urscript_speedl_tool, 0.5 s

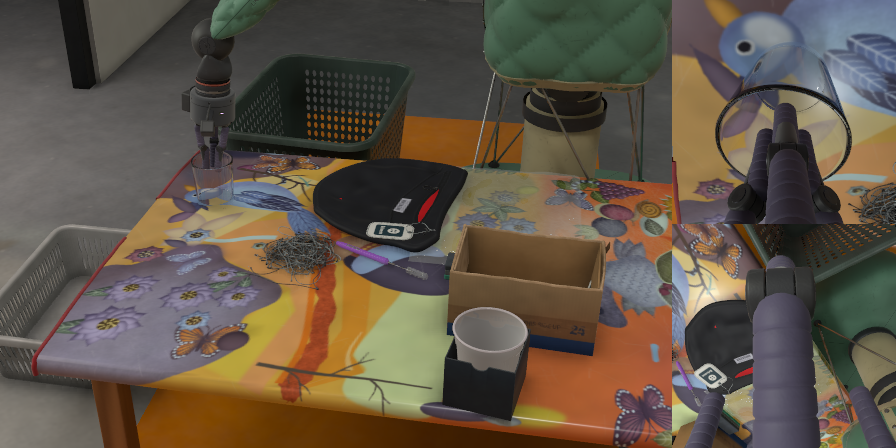R -25 547 1869, 0 100 0, 20 0 98, 102. L -251 827 1617, -8 100 -5, 87 10 48, 13. Camera 911, -1 51 86, 100 2 0

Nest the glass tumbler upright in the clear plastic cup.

speedl(in_tool([0.000, 0.000, 0.000, 0.00, 0.00, 0.00]), a=5) # right
rq_move(0) # right
speedl(in_tool([0.002, -0.003, 0.059, 0.00, 0.00, 0.00]), a=5) # left
rq_move(151) # left
